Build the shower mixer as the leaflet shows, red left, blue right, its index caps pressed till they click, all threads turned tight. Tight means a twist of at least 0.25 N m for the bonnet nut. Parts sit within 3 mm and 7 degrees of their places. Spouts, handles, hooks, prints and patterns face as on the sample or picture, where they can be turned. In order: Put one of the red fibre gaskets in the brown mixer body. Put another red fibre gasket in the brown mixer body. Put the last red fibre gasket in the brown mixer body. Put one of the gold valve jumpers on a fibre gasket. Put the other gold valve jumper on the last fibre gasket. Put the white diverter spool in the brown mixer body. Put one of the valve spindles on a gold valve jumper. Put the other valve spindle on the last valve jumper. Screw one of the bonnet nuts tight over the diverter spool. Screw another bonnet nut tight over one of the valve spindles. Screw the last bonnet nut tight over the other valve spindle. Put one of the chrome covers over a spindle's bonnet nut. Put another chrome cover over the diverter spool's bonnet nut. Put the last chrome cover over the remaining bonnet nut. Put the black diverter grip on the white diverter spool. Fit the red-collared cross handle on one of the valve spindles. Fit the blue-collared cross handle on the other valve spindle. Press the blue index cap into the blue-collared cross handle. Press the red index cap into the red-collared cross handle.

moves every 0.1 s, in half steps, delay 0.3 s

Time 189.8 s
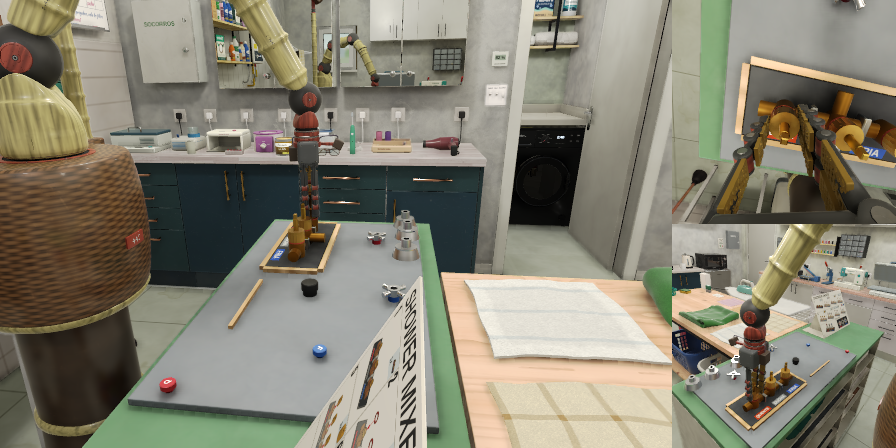C519 R480584528500600500511500401036e422428508

R499496498500592500500
R499496498502616499490
R497496499502618499500
R497496499502618499500
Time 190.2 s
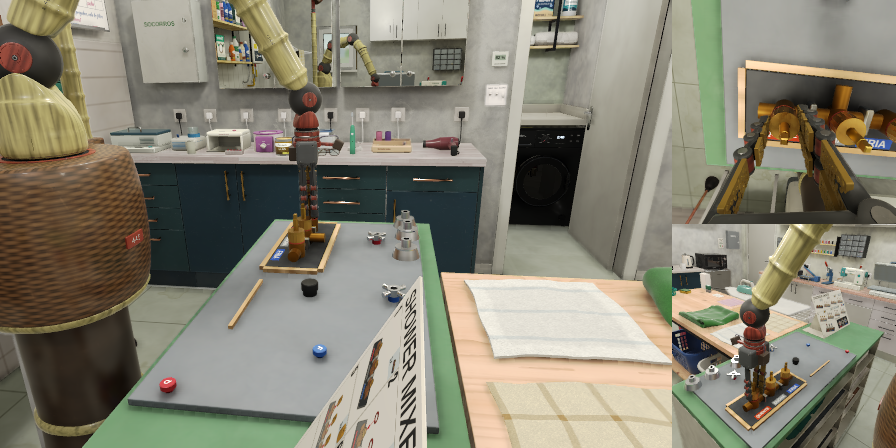C519 R480584528500600500490500400035e422428508

R497496499502616499500
R497496499502616499500
R497496499502618499500
R497496499502618499500
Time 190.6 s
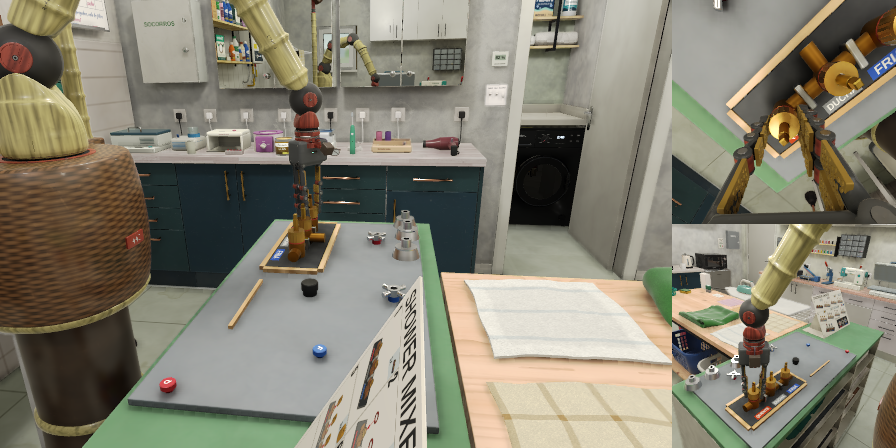C519 R480584528500600499420499440035e422428508

R496496498501618497500
R496496498501618497500
R496496498501618497500
R497496499501616497500
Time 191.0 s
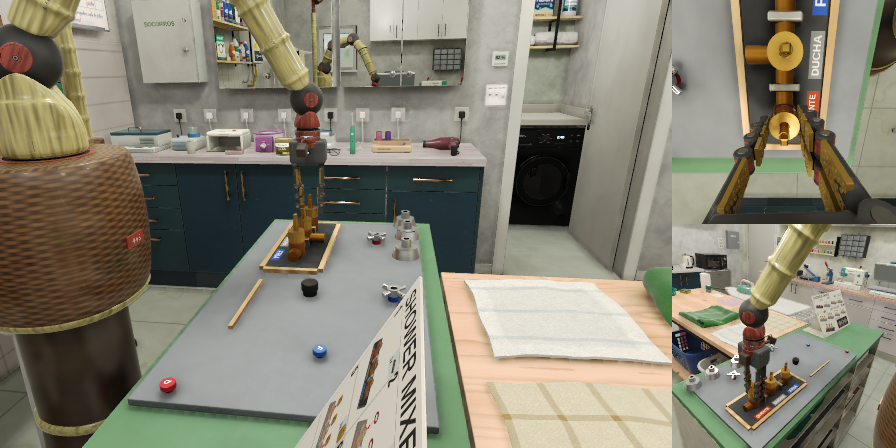C519 R481584528499600499402499519035e422429508

R497496499501616497500
R496496500501618497500
R496496500501618497500
R496496500499618498500
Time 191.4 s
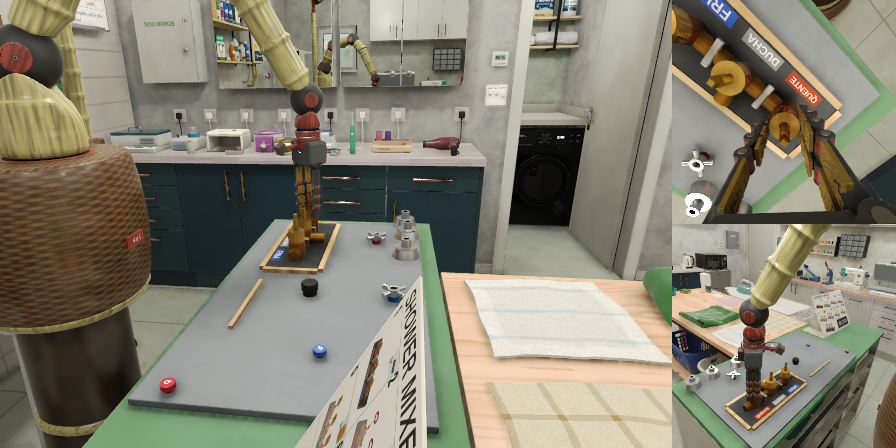C519 R481584528499600500448500586035e422429508

R496496500500618500500
R497496499500618500500
R497496499502616499500
R497496499502616499500
